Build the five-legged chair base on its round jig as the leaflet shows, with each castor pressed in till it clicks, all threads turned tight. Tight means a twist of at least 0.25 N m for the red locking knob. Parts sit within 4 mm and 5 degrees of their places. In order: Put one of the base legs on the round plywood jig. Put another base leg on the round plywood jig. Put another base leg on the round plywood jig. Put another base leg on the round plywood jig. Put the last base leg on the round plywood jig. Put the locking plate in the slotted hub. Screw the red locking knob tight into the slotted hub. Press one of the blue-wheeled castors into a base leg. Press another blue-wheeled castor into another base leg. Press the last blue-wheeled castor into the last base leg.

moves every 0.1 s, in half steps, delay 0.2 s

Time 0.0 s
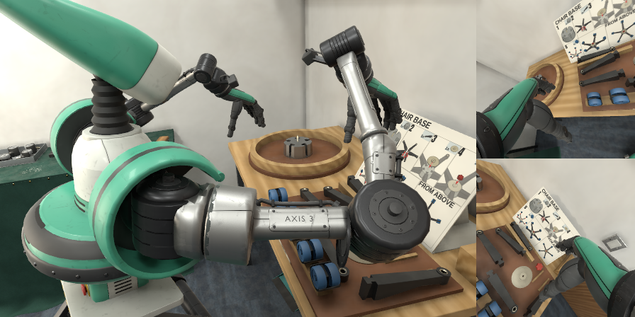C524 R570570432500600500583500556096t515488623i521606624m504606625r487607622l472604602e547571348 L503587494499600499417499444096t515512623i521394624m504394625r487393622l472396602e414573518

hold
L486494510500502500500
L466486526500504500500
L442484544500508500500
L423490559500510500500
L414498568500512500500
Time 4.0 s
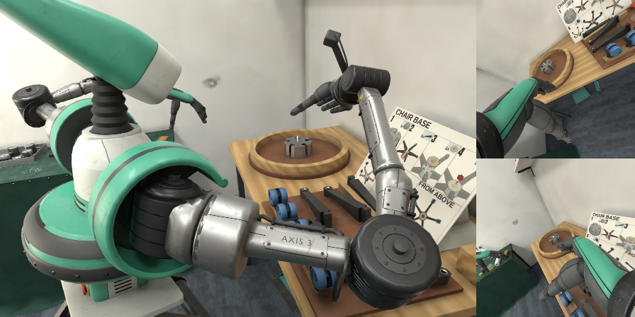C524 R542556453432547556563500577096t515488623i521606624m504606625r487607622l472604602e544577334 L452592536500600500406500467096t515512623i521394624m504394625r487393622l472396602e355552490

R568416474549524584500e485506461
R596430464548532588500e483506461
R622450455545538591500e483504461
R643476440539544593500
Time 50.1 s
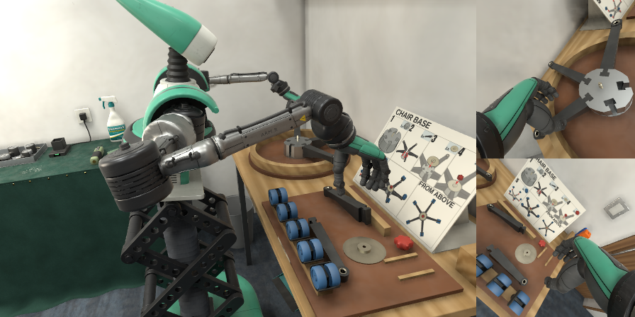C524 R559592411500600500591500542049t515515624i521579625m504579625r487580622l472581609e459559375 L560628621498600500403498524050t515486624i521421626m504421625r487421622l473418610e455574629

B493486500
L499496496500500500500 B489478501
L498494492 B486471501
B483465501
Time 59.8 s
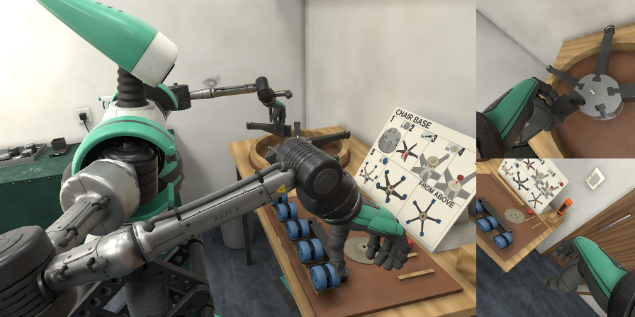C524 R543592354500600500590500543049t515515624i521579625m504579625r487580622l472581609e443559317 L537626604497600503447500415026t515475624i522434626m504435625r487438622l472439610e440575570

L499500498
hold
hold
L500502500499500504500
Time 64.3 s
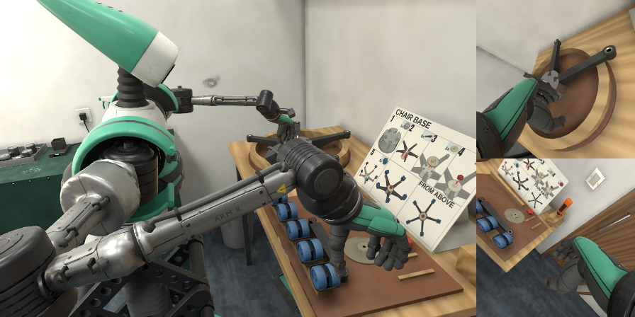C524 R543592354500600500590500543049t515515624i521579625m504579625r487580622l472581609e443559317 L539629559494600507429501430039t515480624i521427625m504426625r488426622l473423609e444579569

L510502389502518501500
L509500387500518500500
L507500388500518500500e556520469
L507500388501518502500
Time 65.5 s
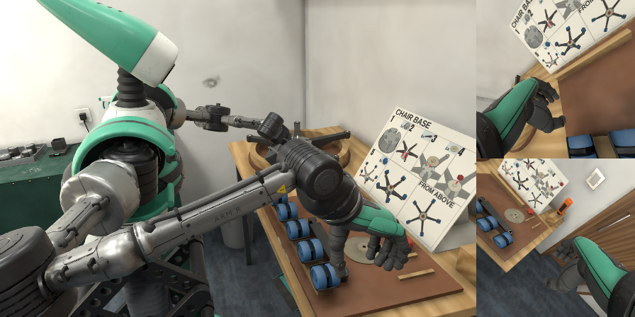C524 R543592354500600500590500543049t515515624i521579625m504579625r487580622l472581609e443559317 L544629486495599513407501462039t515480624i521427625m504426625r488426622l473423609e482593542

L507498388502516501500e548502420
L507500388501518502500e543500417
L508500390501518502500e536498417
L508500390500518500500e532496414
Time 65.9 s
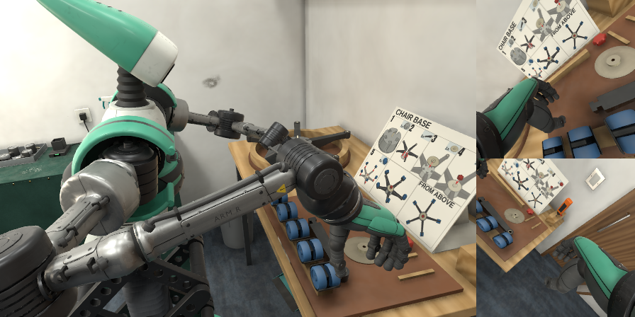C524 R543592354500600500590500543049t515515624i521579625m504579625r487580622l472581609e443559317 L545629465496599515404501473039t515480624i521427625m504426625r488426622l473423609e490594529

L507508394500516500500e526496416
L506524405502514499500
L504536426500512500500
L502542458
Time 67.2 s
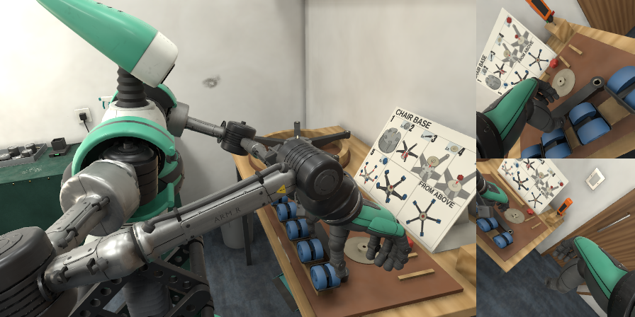C524 R543592354500600500590500543049t515515624i521579625m504579625r487580622l472581609e443559317 L547639431498598517400499490039t515480624i521427625m504426625r488426622l473423609e496596502

L509528508
L507536509499500502500
L502536508
L498538507
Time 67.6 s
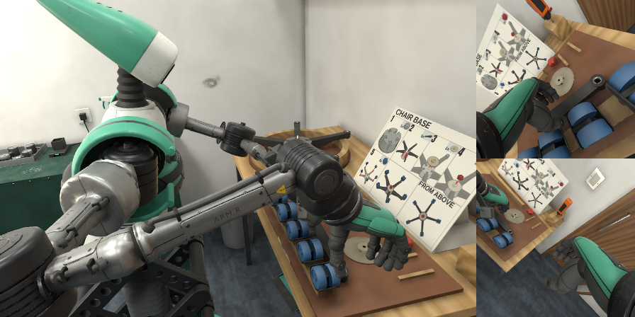C524 R543592354500600500590500543049t515515624i521579625m504579625r487580622l472581609e443559317 L548643432496599517400498491039t515480624i521427625m504426625r488426622l473423609e496597503

L497532505e495508505
L499518504
L501506502
hold
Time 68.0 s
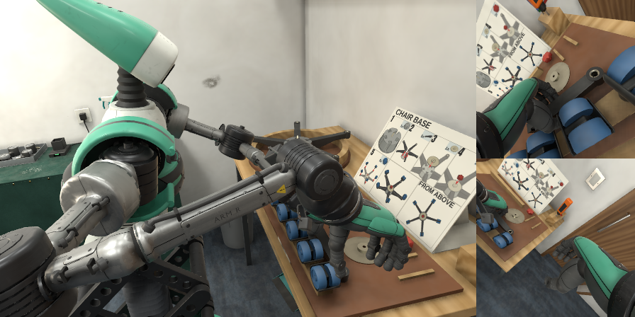C524 R543592354500600500590500543049t515515624i521579625m504579625r487580622l472581609e443559317 L548650433496599516400497491039t515480624i521427625m504426625r488426622l473423609e494600504

hold
L496500501t500498500i500502500m500502500r500504500l500503500
L494502502t500495500i500504500m500505500r500506500l500505500
L496502501i500504500r500506500l500505500
Lt500496500i500504500m500505500r500506500l500505500
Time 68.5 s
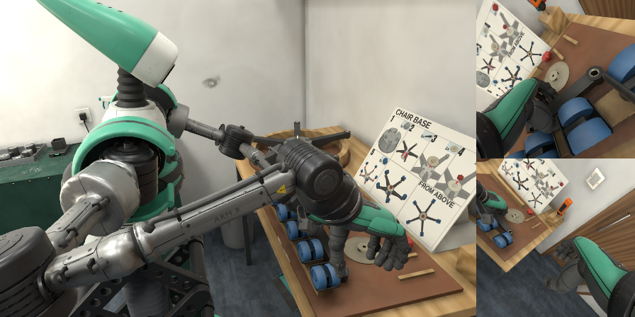C524 R543592354500600500590500543049t515515624i521579625m504579625r487580622l472581609e443559317 L548651433496599516400498491038t515480624i521427625m504427625r488427622l473424609e494600504

Lt500496500i500504500m500505500r500506500l500505500
Lt500501500i500504500m500505500r500506499l500505500
Li500502500m500502500r500501499l500505500
Lt500490498i500503499r500502499
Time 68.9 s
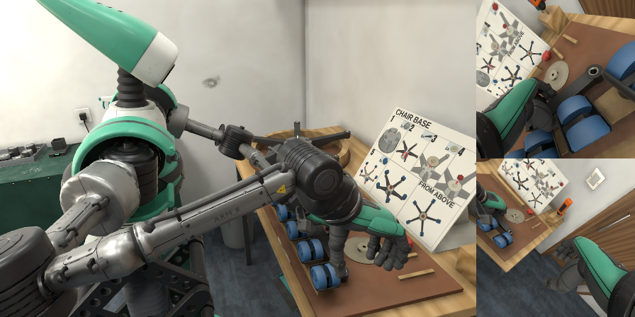C524 R543592354500600500590500543049t515515624i521579625m504579625r487580622l472581609e443559317 L547651434496599516400498491028t515475624i521432625m504433625r488435622l472431609e494600504

Lt501479495i500506498m500502499
Lt502473492i500510497m500504498
Lt502476493i500511497m500506498r500503499
Li500513496m500508497r500504499l500501500
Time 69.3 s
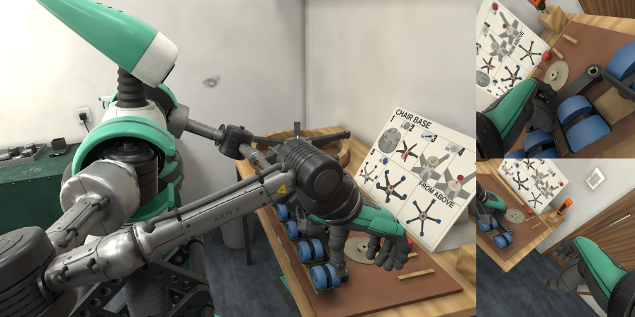C524 R543592354500600500590500543049t515515624i521579625m504579625r487580622l472581609e443559317 L547651434496599516400497491026t515474624i521433625m504434625r488436622l472436609e494600504

hold
Lt501477492
hold
hold
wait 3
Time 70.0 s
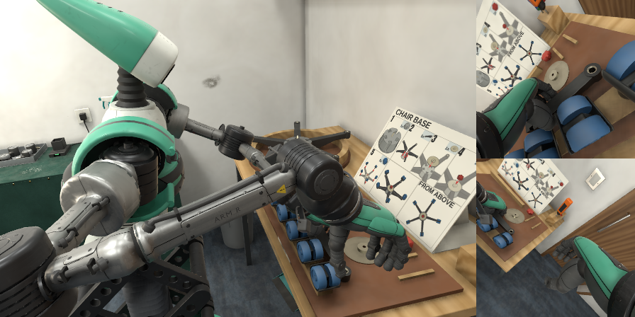C524 R543592354500600500590500543049t515515624i521579625m504579625r487580622l472581609e443559317 L547651434496599516400497491024t516473624i521433625m504434625r487436622l472437609e494600504

L500468500
L498434501
L499406504500502500500
L498394509e516458514
L497388518498504501500e516454520
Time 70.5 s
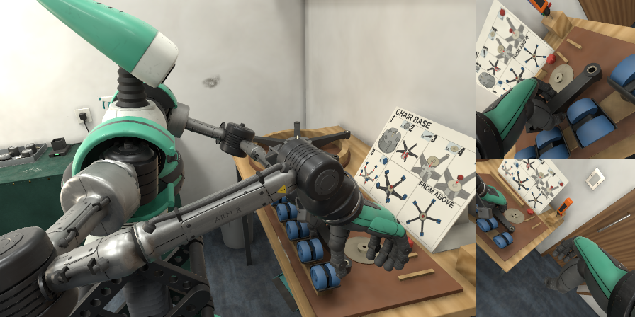C524 R543592354500600500590500543049t515515624i521579625m504579625r487580622l472581609e443559317 L547642434496599516400498491024t516473624i521433625m504434625r487436622l472437609e495598505

L496390528498506501500t499477492e513452530
L496396543499508502500e512436549
L493402556499512502500e507418569
L491414571499514502500e494434581
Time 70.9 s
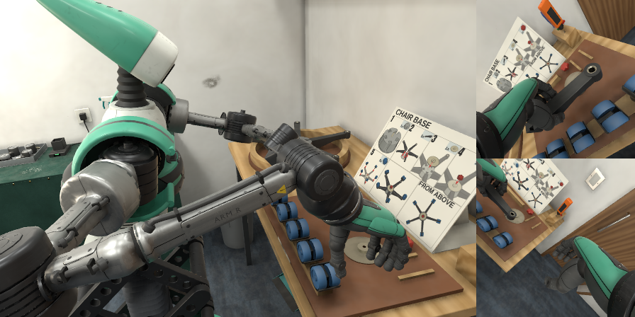C524 R543592354500600500590500543049t515515624i521579625m504579625r487580622l472581609e443559317 L547620438497599515400497495024t516473624i521433625m504434625r487436622l472437609e498589509

L491424584497516503500e479460585
L492440594495518504500e464482592
L489452601495520504500e452490595
L489466607497520503500
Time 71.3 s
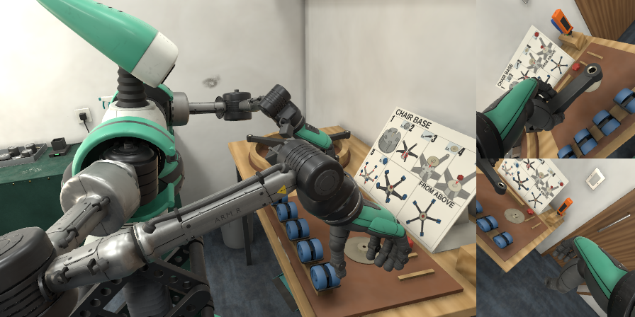C524 R543592354500600500590500543049t515515624i521579625m504579625r487580622l472581609e443559317 L546603454497599514400496505024t516473624i521433625m504434625r487436622l472437609e497577525

L490476609496522501500
L490486611496522501500
L488492612496522501500
L489496613497522503500
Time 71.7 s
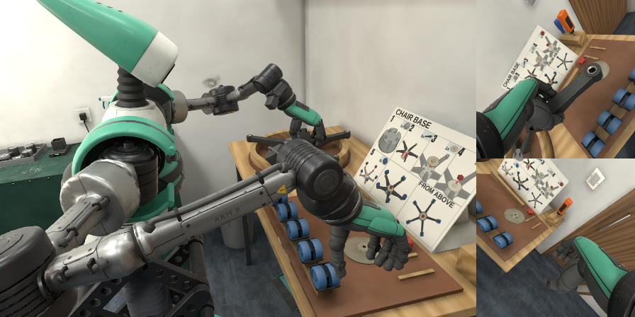C524 R543592354500600500590500543049t515515624i521579625m504579625r487580622l472581609e443559317 L544597476498599511402496521024t516473624i521433625m504434625r487436622l472437609e485576545

L489498613495522504500
L488498612494522502500
L488498612496522501500
L490498611496522501500
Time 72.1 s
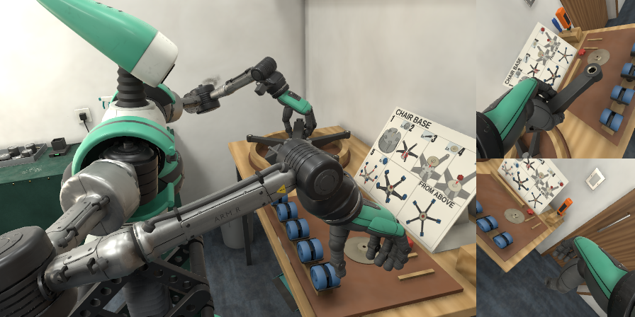C524 R543592354500600500590500543049t515515624i521579625m504579625r487580622l472581609e443559317 L542596500498600508407495537024t516473624i521433625m504434625r487436622l472437609e467577560

L490498611496522501500
L488498612496522501500
L488498612496522499500
L490502611498522499500
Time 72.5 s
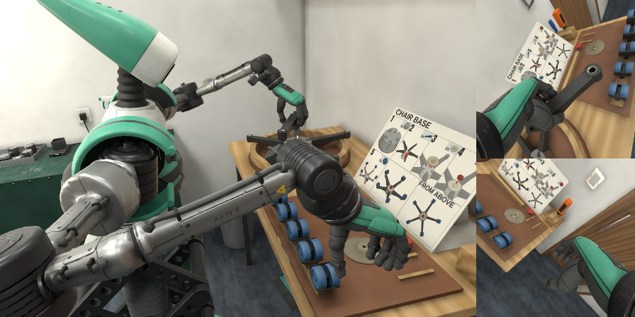C524 R543592354500600500590500543049t515515624i521579625m504579625r487580622l472581609e443559317 L540596523499600505414496551024t516473624i521433625m504434625r487436622l472437609e451575568

L490506609498522501500
L489516605498522501500
L489526601498520501500
L492538594498518499500
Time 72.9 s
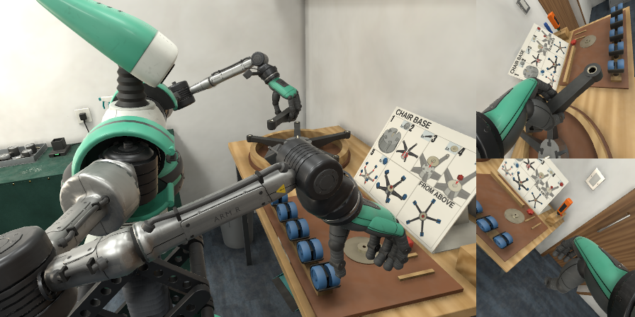C524 R543592354500600500590500543049t515515624i521579625m504579625r487580622l472581609e443559317 L538598546499600502424498565024t516473624i521433625m504434625r487436622l472437609e443574570

L493550583498516499500
L495566568498514501500
L496576553500512500500t498477492i499513496m501508497r501504499
L496584537500508500500e503514497
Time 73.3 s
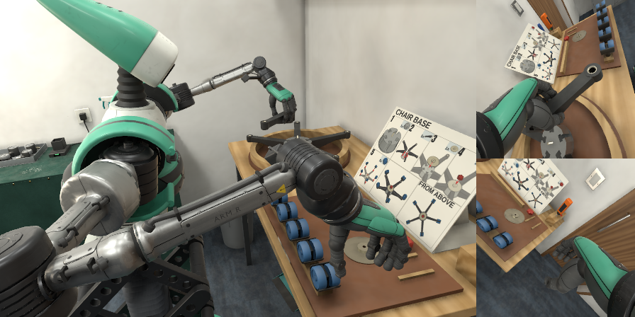C524 R543592354500600500590500543049t515515624i521579625m504579625r487580622l472581609e443559317 L536607565500600500432500574024t516473624i521433625m504434625r487436622l472437609e442575570

L498584523500504500500
L499572511
L499554502
L498530501502500499500
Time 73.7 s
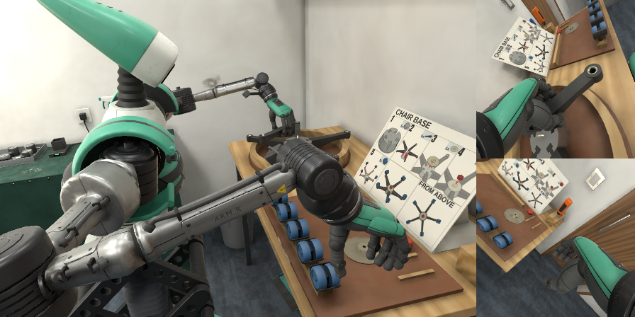C524 R543592354500600500590500543049t515515624i521579625m504579625r487580622l472581609e443559317 L536625572500600499436501577024t515473624i521433625m504434625r488436622l472437609e444579569

L500514500
hold
hold
hold
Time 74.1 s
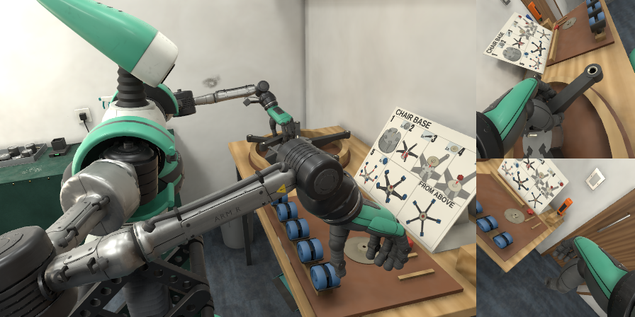C524 R543592354500600500590500543049t515515624i521579625m504579625r487580622l472581609e443559317 L536631572500600500437501577024t515473624i521433625m504434625r488436622l472437609e444581568

L500506500501500502500
L498516501501498504500
L498522501
L500522500
L499528498
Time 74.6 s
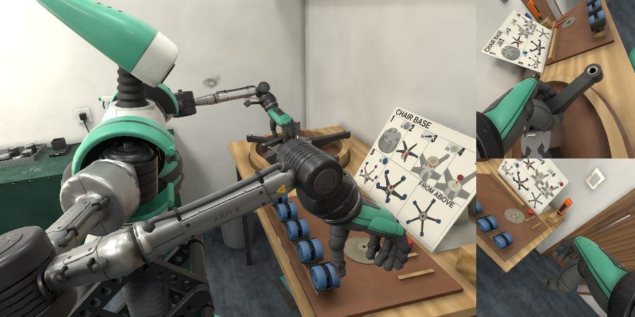C524 R543592354500600500590500543049t515515624i521579625m504579625r487580622l472581609e443559317 L536633572499600500436499577024t515473624i521433625m504434625r488436622l472437609e444582568

L499536498
L500540500
L500540500
L500534500
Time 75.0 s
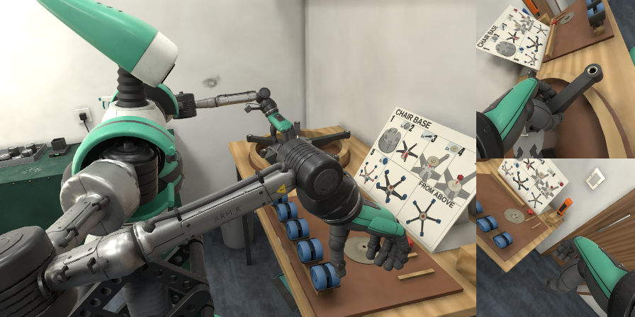C524 R543592354500600500590500543049t515515624i521579625m504579625r487580622l472581609e443559317 L535639572499600500436499577024t515473624i521433625m504434625r488436622l472437609e445584567

L500524500
L500512500
hold
hold
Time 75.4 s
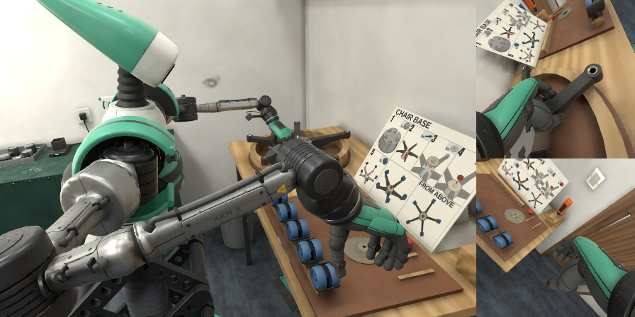C524 R543592354500600500590500543049t515515624i521579625m504579625r487580622l472581609e443559317 L535647572499600500436499577024t515473624i521433625m504434625r488436622l472437609e446587566

Lt500477493
L500502500t500482495i500509498m500506498r500503499
L500500500t500494498i500503499m500502499r500501500
L500498500t500501500i500499500m500499500r500499500l500499500
Lt500501500i500499500m500499500r500498500l500498500
Lt500501500i500498500m500498500r500498500l500497500
Lt499502500i500498500m500497500r500497500l500497500
Lt499506500i500494500m500494500r500493500l500493500
Lt500510500i500489500m500489500r500488500l500487500
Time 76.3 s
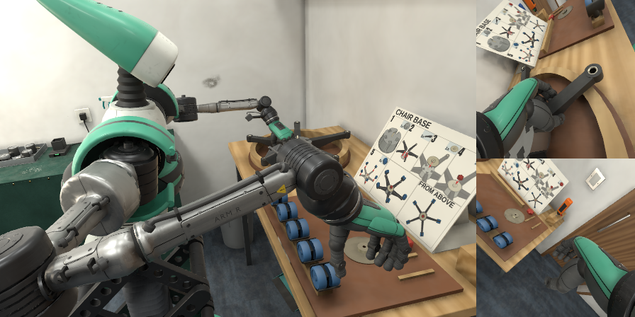C524 R543592354500600500590500543049t515515624i521579625m504579625r487580622l472581609e443559317 L536647572499600500436499577029t515476624i521432625m504433625r488434622l472435609e446587566

Lt500508500i500492500r500489500l500488500
Lt500504500m500495500l500492500
hold
L500482500
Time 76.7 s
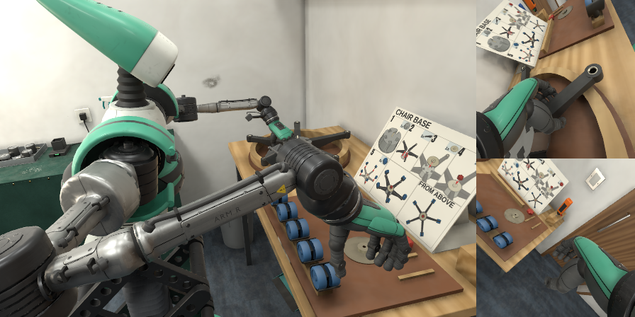C524 R543592354500600500590500543049t515515624i521579625m504579625r487580622l472581609e443559317 L536647572499600500436499577047t515484624i521422625m504422625r488423622l472422609e446587566

L498452501
L498430501
L498430499
L499448498
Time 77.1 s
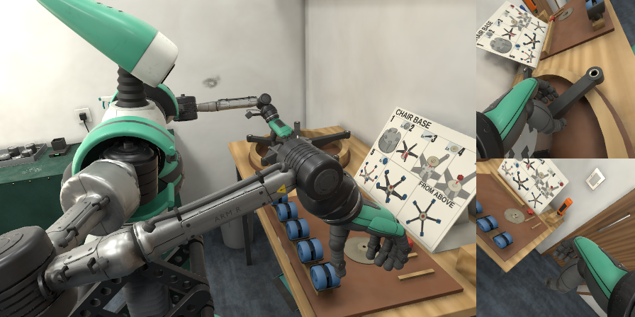C524 R543592354500600500590500543049t515515624i521579625m504579625r487580622l472581609e443559317 L536642572499600500436499577049t515485624i521421625m504421625r488420622l472419609e445585567

L500474500
hold
hold
hold
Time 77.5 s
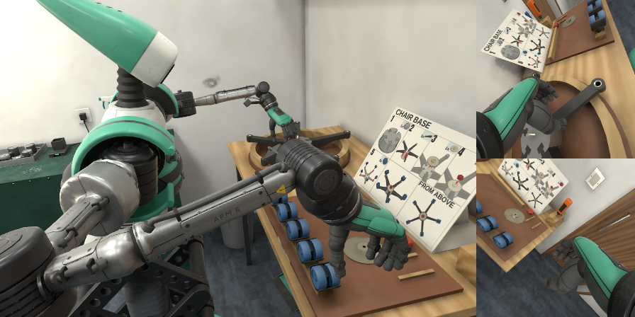C524 R543592354500600500590500543049t515515624i521579625m504579625r487580622l472581609e443559317 L535632572499600500436499577049t515485624i521421625m504421625r488420622l472419609e444582568

hold
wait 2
L498502501
hold
hold
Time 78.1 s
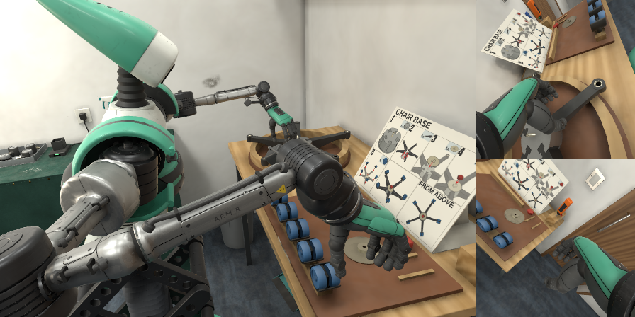C524 R543592354500600500590500543049t515515624i521579625m504579625r487580622l472581609e443559317 L536632572499600500436499577049t515485624i521421625m504421625r488420622l472419609e445582568

hold
Lt500501500i500499501m500501500
Lt500506501i499492502m500509497r500506498l501501500
Lt500516501i497483501m501526480r501523488l503516497
Lt500522499i495479498m502532461r502535468l506537483
Lt501519498i496483497m502521458r502531455l506539461
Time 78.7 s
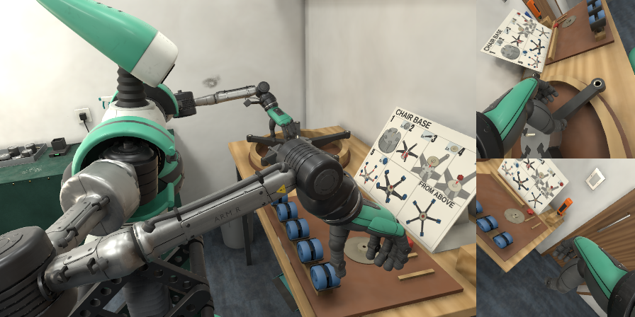C524 R543592354500600500590500543049t515515624i521579625m504579625r487580622l472581609e443559317 L535632572499600500436499577053t515490625i520415627m504428623r488425620l473420609e444582568

Lm501508473r502514461l503521457
Lt500505499m500501490l500504471
Lm500500496l500499491
Lm500500498r500500497l501499497
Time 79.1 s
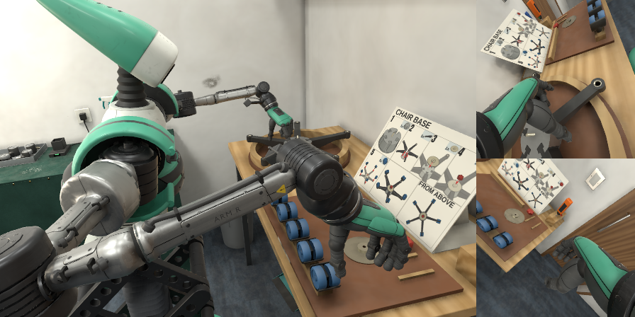C524 R543592354500600500590500543049t515515624i521579625m504579625r487580622l472581609e443559317 L535632572499600500436499577071t515511623i516395624m506456577r490460571l479462566e444582568

L505500482500498500500t500494501i499505501e497492503
L514502454500496500500t500488502i499510502
L521502427500492500500t500485501i500512501l500500499
L525504407500490500500i500513495
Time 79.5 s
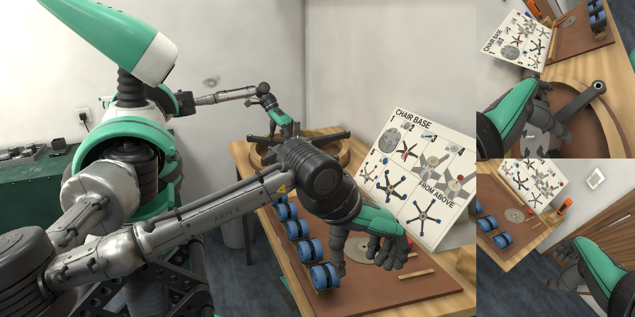C524 R543592354500600500590500543049t515515624i521579625m504579625r487580622l472581609e443559317 L536632570499600500435499576068t515510623i515398625m506456575r490460566l479461560e444582568

L527504399500488500500i500511491
L528506394500488500500i500511484
L530504394499488498500t500501497i500505490
L530504394499490498500t500496493i500503493
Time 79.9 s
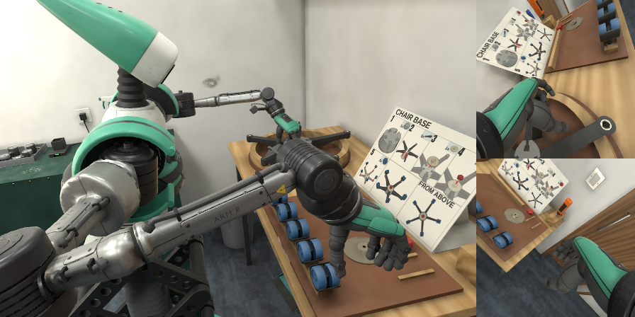C524 R543592354500600500590500543049t515515624i521579625m504579625r487580622l472581609e443559317 L541633550498600500430498571044t515495625i515416618m506456575r490460566l479461560e444583568

L530504396499490498500t501489485i501502497
L530506396499488498500t501489485i500501499e539514485
L530504396500488500500t500494498i501505498m500500499
L528504396500488500500t499505504i500501500m500500499
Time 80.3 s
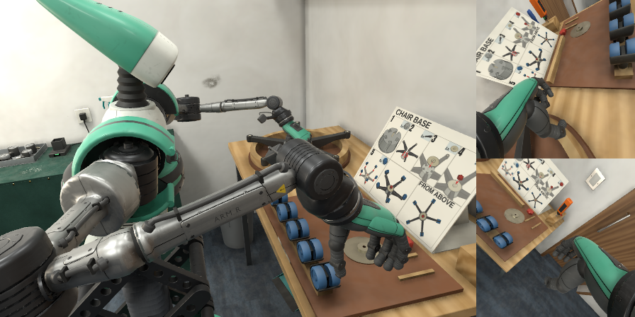C524 R543592354500600500590500543049t515515624i521579625m504579625r487580622l472581609e443559317 L547634528499600500424499565033t516487614i516422608m506456575r490460566l479461560e449587566

L528506394499488498500t499500497i500500499m501500500
L530504394501490498500t500495496i501503499m500500499r500499499l500500499
L530504396501490498500t500500497i500499500m500500501r500499500l500501500
L528504396500488500500t500501500i500499500l501500500
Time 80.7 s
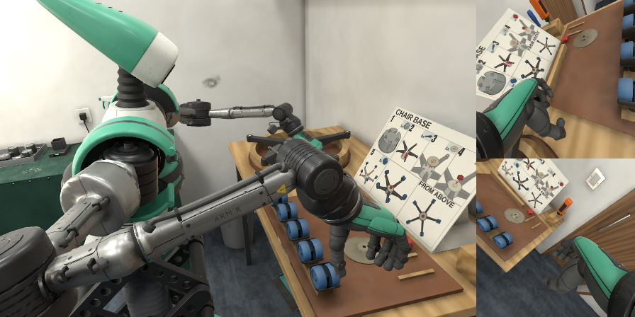C524 R543592354500600500590500543049t515515624i521579625m504579625r487580622l472581609e443559317 L553636506499600500419499558030t516485611i516424607m507456574r490460566l479461560e459591560

L528504396500488500500t500501497i499497501m500500501r500500501l500500501
L530504394499488498500
L528506394499488498500e558512435
L528506396499488498500e557508432
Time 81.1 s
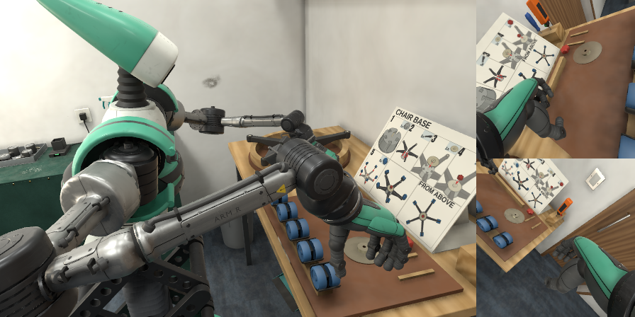C524 R543592354500600500590500543049t515515624i521579625m504579625r487580622l472581609e443559317 L559637484499600501414498552030t516484608i516423608m506456575r490459566l479461560e472596550

L528504396501490498500e555506424
L528506394499490498500e552506419
L530504394499488498500
L528506396500488500500
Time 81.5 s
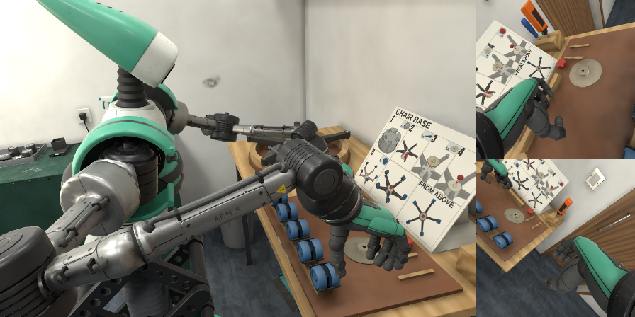C524 R543592354500600500590500543049t515515624i521579625m504579625r487580622l472581609e443559317 L565638461499600501410499545030t516484607i516422608m506456575r490460566l478461560e484598535

L528508401499490498500
L525520407499490498500
L519530430501492498500
L513534459
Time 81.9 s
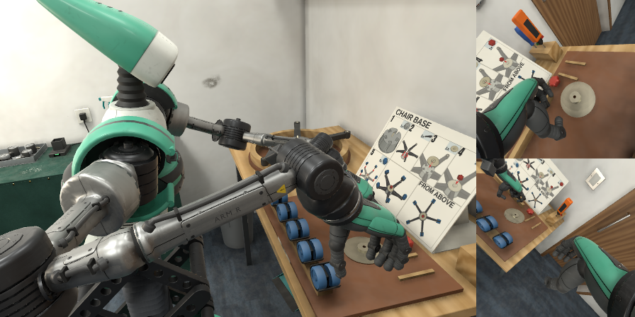C524 R543592354500600500590500543049t515515624i521579625m504579625r487580622l472581609e443559317 L571640440499600500407499537030t516484607i516422608m506456575r490460566l478461560e493598516

L506530484499498498500
L501522496
hold
hold
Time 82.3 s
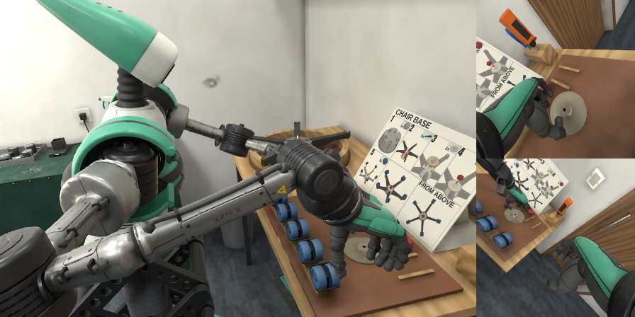C524 R543592354500600500590500543049t515515624i521579625m504579625r487580622l472581609e443559317 L573646431500600501406499534030t516484607i516422608m506456575r490460566l478461560e495599504

L501500502
hold
hold
hold
L501520502501500502500
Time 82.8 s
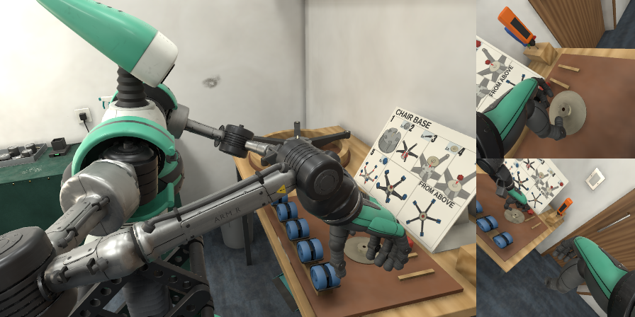C524 R543592354500600500590500543049t515515624i521579625m504579625r487580622l472581609e443559317 L573647432500600500406500534030t516484607i516422608m506456575r490460566l478461560e494599504

L501540502499500502500
L499548502
L498542501
L500530500e499504496
